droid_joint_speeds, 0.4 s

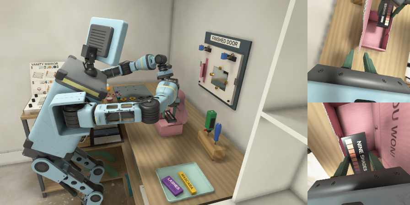R joints 123 12 -85 73 91 -97 -35, 577 -44 945, -1 -1 -100, 100 10 -1, 58. L joints 120 39 -69 79 99 -85 -43, 630 187 1040, 19 -46 -87, -98 -14 -15, 29. Torso joints 367. Base. Camera 236 -1100 1549, 20 88 -43, 98 -20 4

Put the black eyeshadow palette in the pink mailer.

[-0.05, -0.29, -0.01, -0.23, -0.07, 0.04, 0.05, 0.50, 0.00, 0.00, 0.00, 0.00, 0.00, 0.00, 0.00, 0.73, -0.001, 0.000, 0.000, 0.000]
